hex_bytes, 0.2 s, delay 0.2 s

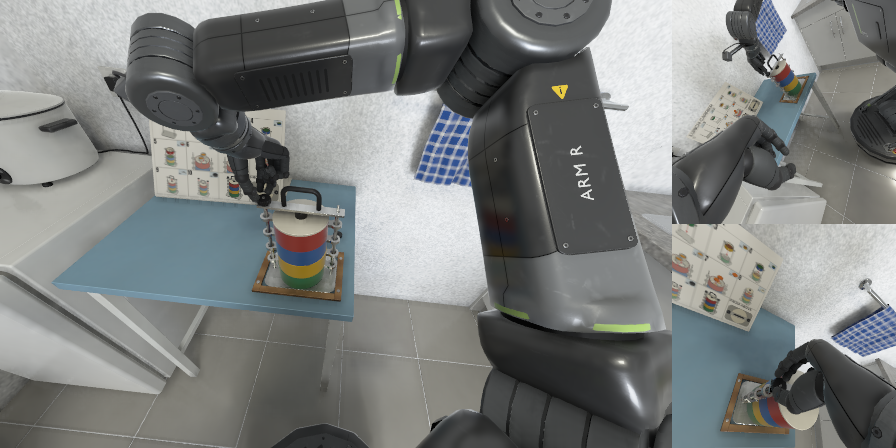R -123 245 352, -1 100 1, 35 -1 94, 14, tips 15 33 124, 24 60 125, 7 63 126, -10 40 66, -21 39 59. L -455 181 17, 1 100 0, -70 1 -72, 5, tips 15 -32 124, 15 -62 126, 6 -43 74, -10 -40 66, -22 -39 59. Base. Head -31 35. Camera 1281, 6 67 74, 100 -8 0

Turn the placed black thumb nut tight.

800800800800800800E038008008008008008007F47F27F9800800800800800800800800800800800800F12800800800800800800800800800800800800800800800800800800800800
